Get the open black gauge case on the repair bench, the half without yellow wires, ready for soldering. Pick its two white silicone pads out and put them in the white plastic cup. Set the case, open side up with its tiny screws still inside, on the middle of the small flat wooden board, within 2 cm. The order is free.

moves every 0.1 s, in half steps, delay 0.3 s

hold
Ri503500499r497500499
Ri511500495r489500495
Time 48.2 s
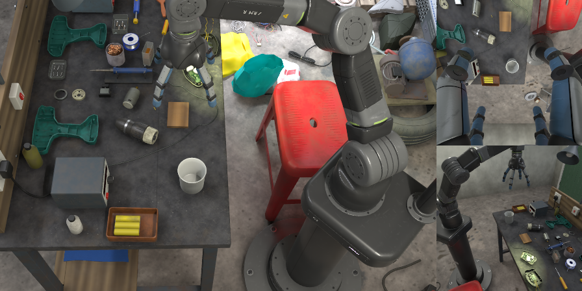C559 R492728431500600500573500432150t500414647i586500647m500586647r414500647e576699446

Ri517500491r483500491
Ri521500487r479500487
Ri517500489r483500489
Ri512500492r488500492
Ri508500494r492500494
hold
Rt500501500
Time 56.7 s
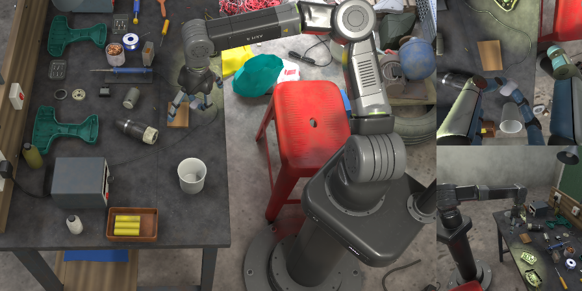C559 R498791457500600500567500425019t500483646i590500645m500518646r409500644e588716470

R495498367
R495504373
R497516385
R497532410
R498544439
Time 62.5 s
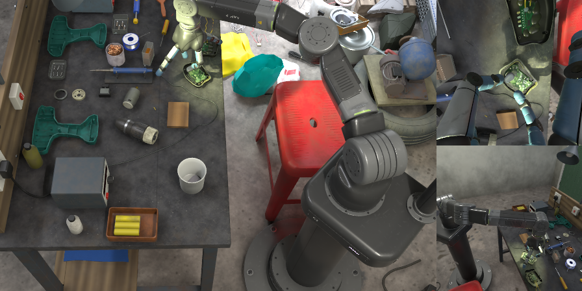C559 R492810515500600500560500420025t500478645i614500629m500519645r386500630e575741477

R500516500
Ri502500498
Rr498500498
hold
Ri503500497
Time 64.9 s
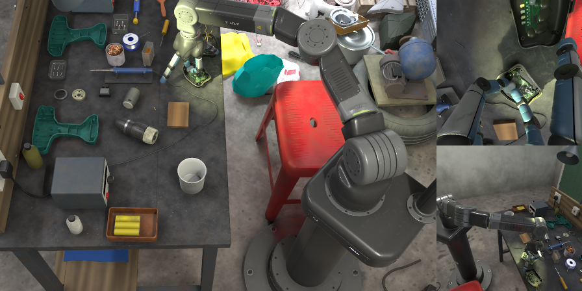C559 R492816514500600500561500421011t500488647i603500639m500515646r398500639e575743477

R499424485i497500501m500491496r503500502
R500406464i496500502r503500502
R503400440i495500503
R503416410t500504498i496500502m500493497r500500499e533430485
R505438391t500502499i499500500m500495498r496500497
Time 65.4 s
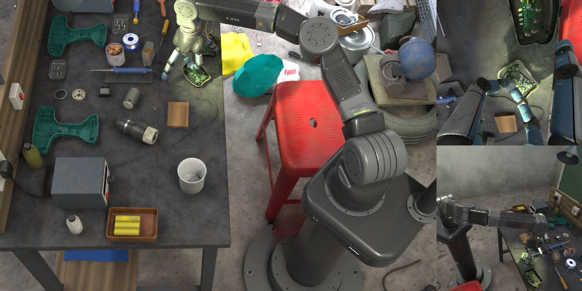C559 R492807513500600500561500421011t500488646i598500641m500515646r402500642e577738476

R504466374t500503499i503500498
R505484370i506500497r497500498
R503494366t500504498i505500497
R506498367i504500498r498500499
R506498367
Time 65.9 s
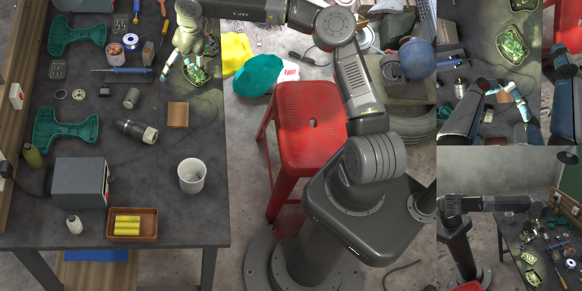C559 R493792492500600500561500421012t500487647i596500642m500515646r401500640e584725473

R506498367
R503498366
R503498366t500503499i501500499r499500499
R503498366
R506498367
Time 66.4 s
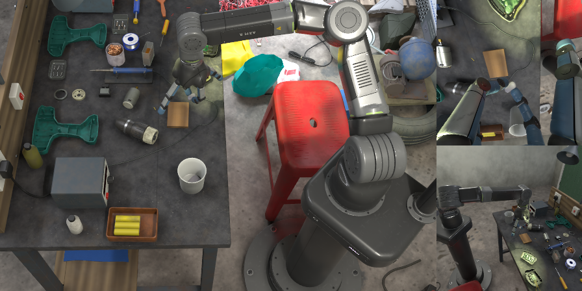C559 R495791462500600500561500421012t500488647i602500639m500515646r398500639e585717469

R506498367
R505500370
R503512377
R504526393
R503542423
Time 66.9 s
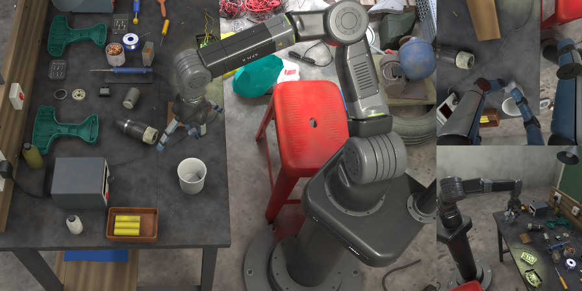C559 R496791433500600500561500421012t500487647i603500638m500515646r397500638e580712463

R503548453
R499542479
R499530492
R500516500
R501508502
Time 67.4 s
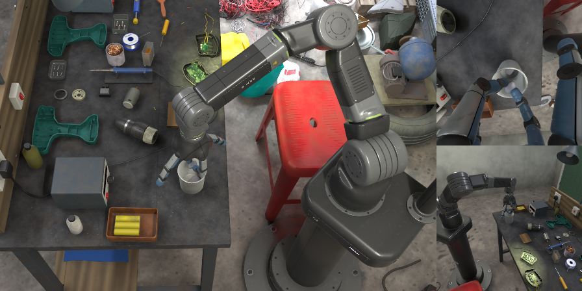C559 R497798414500600500561500421012t500487647i603500638m500515646r397500638e573712459

hold
hold
hold
Rt500503498m499497498
R500502500t500501500m500499500
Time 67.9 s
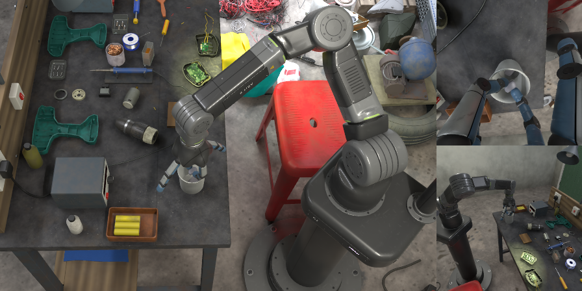C559 R497801414500600500561500421012t500487647i603500638m500515646r397500638e572713460

Rt500499500m500501500
Rt500498500m500501500
Rt500498500m500502500
Rt500497500m500503500
Rt500496500i502500499r498500499
Ri507500495m500501500r493500495
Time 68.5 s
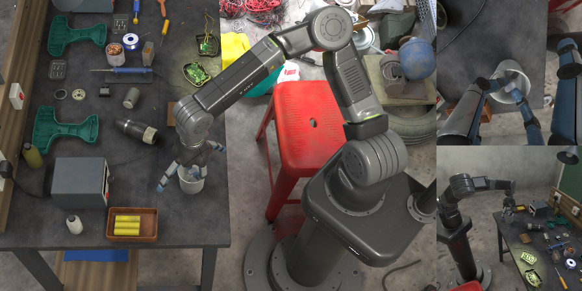C559 R497801414500600500561500421016t500485647i603500638m500517646r397500638e572713460

Ri509500493r491500494
Ri508500493r492500494
Ri506500495r494500495
R500496500500498500500t500497499m500503500
R500486500500490500500t500491499m500509500
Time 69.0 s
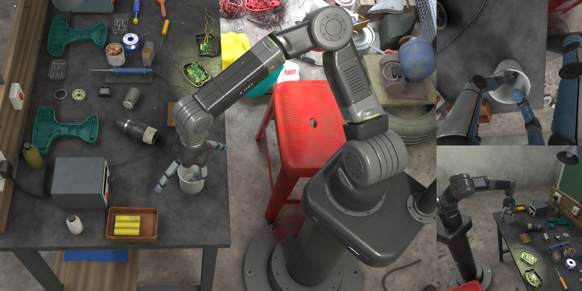C559 R497801414500600500561500421021t500481647i610500632m500519646r389500632e572713460

R500470506500480500500t500486500i501500499m500514500r497500498
R499450523500470500500t500483500m500518500
R500442551500462500500t500482500m500519500r498500498
R500454587500456500500t500482500m500519500
R500476614500454500500m500514500
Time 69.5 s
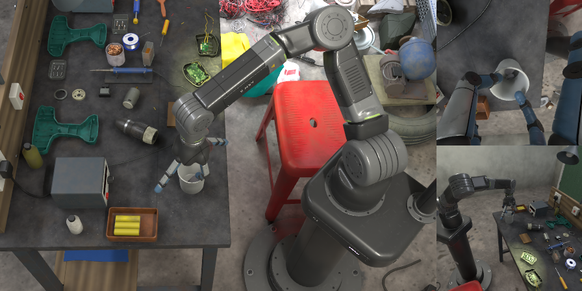C559 R497797415500600500568500427047t500468647i614500629m500531646r386500630e574713460

R502494632500454500500t500493500
R501500635500454500500
R504502636502454499500
R502502637502454499500
R502502637502454499500
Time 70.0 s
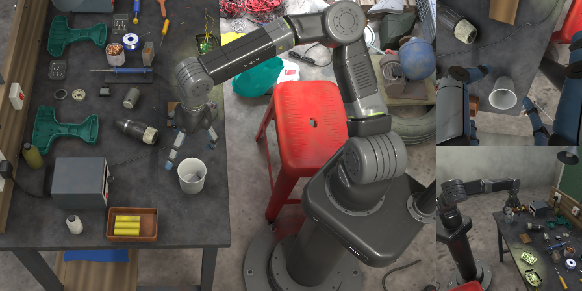C559 R497791439500600500589500454084t500450647i615500629m500550646r385500629e583718469

R502502637500454500500
R501502635500454500500
R504502636501454502500
R501502635503454501500
R502504637503454501500
